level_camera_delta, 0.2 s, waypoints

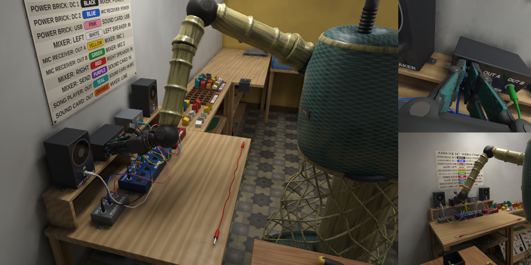R -313 576 969, -90 36 25, 26 0 96, 10. Base. Camera 762, 1 46 89, 100 -2 0

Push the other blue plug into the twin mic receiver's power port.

R501499500500500500511
